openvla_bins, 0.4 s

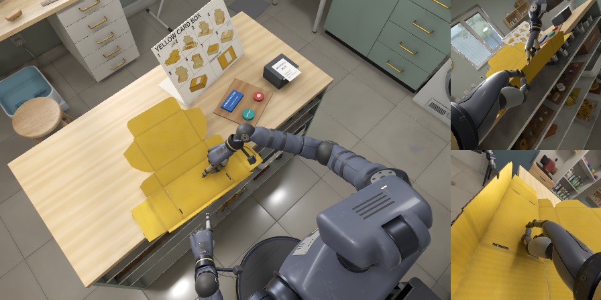R -35 76 1260, -11 49 87, -90 31 -29, 0, tips 33 78 94, 28 112 120, 6 40 64, -10 37 58, -22 37 54. L -70 306 1117, -8 1 100, 13 99 0, 0, tips 33 -78 95, 29 -116 119, 6 -40 64, -10 -38 59, -22 -37 55. Base. Camera 2025, -1 -44 -90

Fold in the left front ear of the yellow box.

128 128 128 128 128 128 0 128 128 128 129 127 128 128 128 128 128 128 128 128 128 128 79 153 103 74 159 201 0 128 128 128 128 130 129 128 128 128 128 128 128 128 128 128 128 128 128
